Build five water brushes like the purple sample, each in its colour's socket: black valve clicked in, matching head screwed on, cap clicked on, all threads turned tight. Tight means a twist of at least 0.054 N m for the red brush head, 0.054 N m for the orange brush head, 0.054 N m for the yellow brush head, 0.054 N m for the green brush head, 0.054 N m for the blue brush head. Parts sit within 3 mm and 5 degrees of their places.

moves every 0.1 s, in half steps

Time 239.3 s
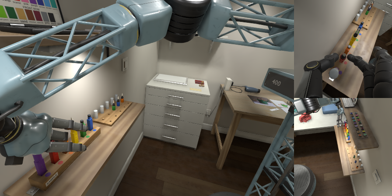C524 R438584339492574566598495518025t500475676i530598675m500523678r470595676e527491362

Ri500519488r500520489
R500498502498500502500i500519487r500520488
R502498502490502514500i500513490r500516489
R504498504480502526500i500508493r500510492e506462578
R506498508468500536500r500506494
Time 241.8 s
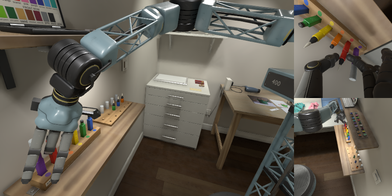C524 R438584341457589512531527409021t500476675i530615664m500520678r470612667e539484416

R500500498536426490500t500497500m500503500r500502498
R500500500538420488500m500502500r500502499
R500498500538420488500r500501499e498478488
R500498502540422488500i500503498m500501500r500503498
R500500500540422490500i500506495m500502500r500507495
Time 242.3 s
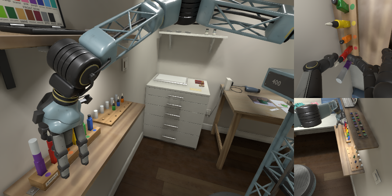C524 R438584341457589512581544461026t500474675i530617663m500523678r470611668e538477413

R500500500538422490500t500499501i500508493m500501501r500514489
R502500500534428490500t500502501i500506495m500497501e500486492
R500498500530438490500t500504500m500496500
R500498498514470496500t500505500m500494500
R500498498494512502500t500505500
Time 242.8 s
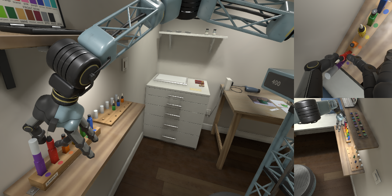C524 R438584341457589512589540521022t500476676i530625657m500521678r470623659e538473411

R502502502476550506500t500501500m500498499
R500502502466570510500t500503498i500498501m500493497r500501499e500520512
R498502500462578512500t500507497i500495505m500487495r500497503
R500500500462578512500t500510496i500492506m500485494r500492506
R500500500462578512500i500492506r500490508
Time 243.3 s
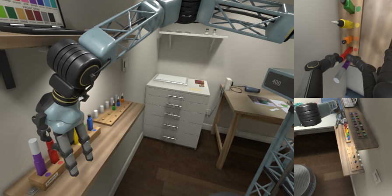C524 R438584341457589512580544459019t500477676i530620661m500519678r470620662e538477413

R500500500460580512500i500492506m500486495e502528516
R500500500460580512500i500492506r500492505
R500500502462576510500t500506498i500496503m500490497r500495503
R500498500468566510500t500501500i500502499m500497499r500501499
R500500500476548508500t500499500i500505496m500501500r500506496
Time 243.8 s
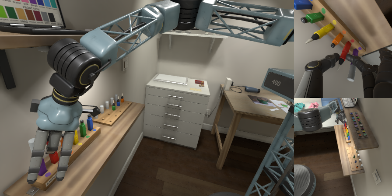C524 R438584341457589512530527409017t500478675i530612667m500518678r470609669e539483416

R500502500496508502500t500498500
R500500500516468496500t500498500m500502500
R500498498530438492500t500498500e498480490
R502500500536426490500t500497500m500503500
R500500502540422488500t500498500m500502500
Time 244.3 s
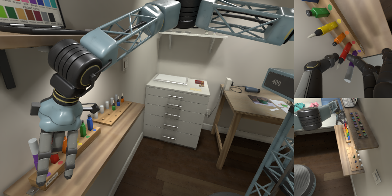C524 R438585341456589512554536424023t500475675i530616664m500521678r470615665e539481415

R500498500540422488500m500501500e498478486
R500500498540422488500i500502498m500501500r500503498
R500500500538420488500i500505496m500502500r500506495
R500498502538420488500t500499500i500508494m500501500r500509492
R500498500534428490500t500503500i500507495m500496500
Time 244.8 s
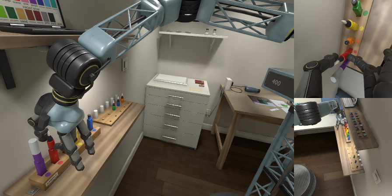C524 R438584341457589512589544491027t500474675i530621660m500523678r470618663e538475412

R500500500530438492500
R500500500514470496500t500504500
R500500500494514502500t500499500m500500501e500508504
R500500500476550508500t500502499i500499501m500495498r500504496
R500500500466570510500t500505498i500495504m500489496r500500499
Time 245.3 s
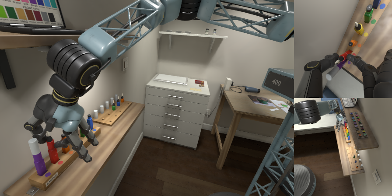C524 R438585341457589512590543504022t500475675i530625657m500521678r470619662e538474411

R500500500462578510500t500509497i500491508m500485494r500496503
R500500500460580510500m500487495r500494504
R500500500462578512500i500492506r500495503e502526516
R500500500462578512500t500508498i500492506r500497502
R500500500462578512500i500492506m500488496
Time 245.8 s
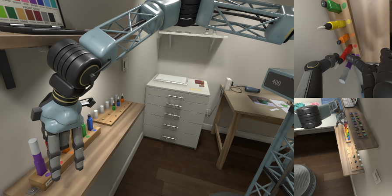C524 R438585341457589512564539434018t500477675i530613666m500518677r470606671e538480415

R500500500462578512500t500505498i500496503m500491497r500502499
R500500500466568510500t500501499i500501499m500497499
R500500500476550508500t500498500i500504497m500501500r500502499
R500500502496508502500
R500500500516468496500t500497501m500501500e500494498
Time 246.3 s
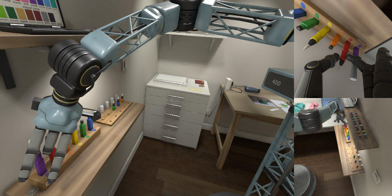C524 R438585341456589512523524406019t500477674i530610669m500519677r470607671e539484417

R500500500530438490500t500497501i500505496m500501500
R500502500538426488500
R500500500540420490500i500504497
R500498498538420490500t500499500i500505496
R500498502538422488500e500480490
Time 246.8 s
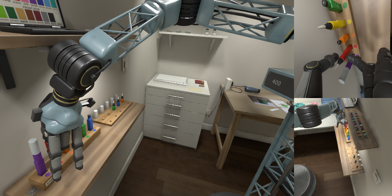C524 R438585341456589512573543448023t500475675i530612668m500521677r470607671e538478414

R500498500538422488500i500504497
R500500500540422488500i500508494m500501501r500503498
R500500500536428490500t500503501i500513489m500498501r500518486
R500500500530436492500t500504501m500496501
R500498500520456494500m500496500
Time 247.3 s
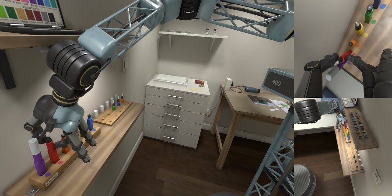C524 R438585341457589513590542511022t500475676i530619662m500521678r470616665e538473411

Rt500501499m500496498
Rt500504498i500502499m500491496r500499500
R500502500t500508496i500497502m500486494r500494505
Ri500493506r500490508
R500500498498504502500t500509497i500492506m500486495r500492506
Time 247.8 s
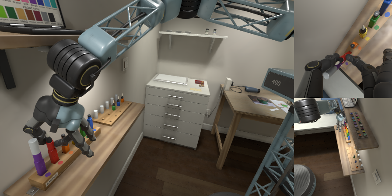C524 R438585341457589512588539526017t500478675i530618662m500517677r470616665e538472410

R500500496490522504500i500492506r500494504
R500500494478544508500i500492506e498516506
R500500494468564510500i500492505r500501500
R498500494462574512500
R496500494460578512500
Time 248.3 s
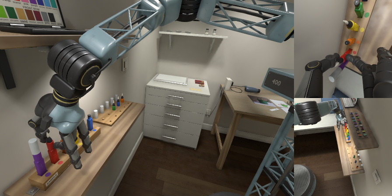C524 R439585341457589513589545489017t500478675i530607671m500518677r470606671e538476412

R496500496460580512500i500495502r500499500e500526512
R496500496460580512500i500494503r500496502
R496500496462580514500i500494503r500495503
R496498498462580514500t500508497i500494503m500487495r500495503e500530512
R496500498464574512500t500504499i500499501m500494498r500499501
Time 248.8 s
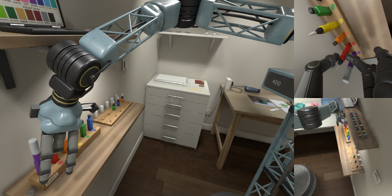C524 R438585340457589513547534419016t500478675i530599675m500517677r470603673e538482415

R496498500468564510500t500499500i500503498m500501500r500503498
R498498500484532506500i500504498m500501500
R498498500506488500500t500498500m500501500
R500500500524450494500t500498500m500501500
R500500500534432490500t500498500m500502500
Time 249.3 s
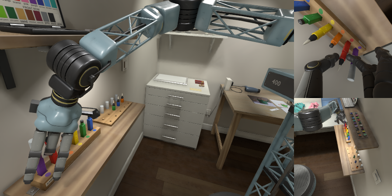C524 R438585340456589512536530412020t500476675i530602673m500519678r470606671e538483415

R500502500538424488500t500497500m500503500
R500500498540422488500t500497500
R500500500538420490500e500480492
R502498500538420490500t500499500i500504498m500502500r500503498
R502500502538422488500t500501500i500513492r500510493
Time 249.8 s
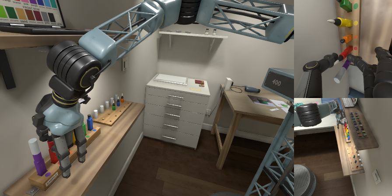C524 R438585340456589512583545468026t500473675i530602673m500522678r470607670e538477413

R502498498538424488500i500522484m500499500r500518486
R502500498534432490500t500504500m500496500
R500500500524450494500r500510492
R500500502504492500500t500504500m500496500e500504502
R500502500484532504500t500501500m500501500
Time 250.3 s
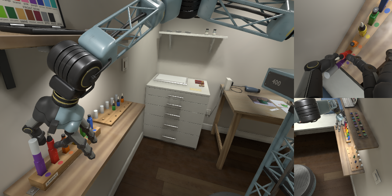C524 R438585340456589512589541519021t500476676i530624657m500520678r470625657e538473410

R500500500470562508500t500502499i500499501m500496498r500498502
R498498502464574510500t500505498i500495504m500490496r500494505
R498500500460580512500t500508497i500493506m500485495r500493506
R500500502460580512500t500508497i500492506m500488496r500493506e500528516
R500500502462580512500t500509497i500492506r500492506
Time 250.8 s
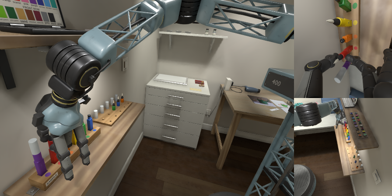C524 R438585340456589512576544452017t500477675i530618662m500517677r470619662e538478413

R500500502462578512500i500492506r500492506
R500500500462578512500t500508498i500493505r500493505
R500500502464572510500t500503499i500499501m500495498r500500501
R500502502468562508500t500499500i500504497m500501500r500505496
R502502500486530504500t500498500r500505496
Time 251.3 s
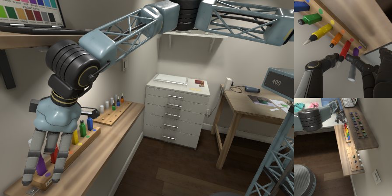C524 R438585341457589512530527408014t500479675i530611667m500516676r470613667e538484416

R502500498506486498500t500498500i500504497m500502500
R502498496524450494500t500498500m500502500r500505496e500484494
R502500498534430490500t500498500m500503500r500505496
R502500500538422490500m500502500
R500500500540422490500r500505496
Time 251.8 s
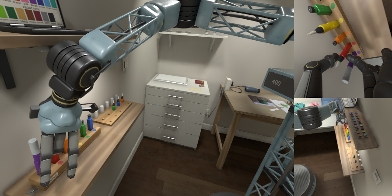C524 R438585340456589512559539429022t500475675i530615664m500520677r470613667e538480414

R500500500540422490500i500502498m500502500e500480490
R500500500538422488500r500505496
R500500500538422488500i500502498r500505496
R500498500538424488500t500500501i500508494m500501502r500510491
R502500498534432490500t500503501m500498502
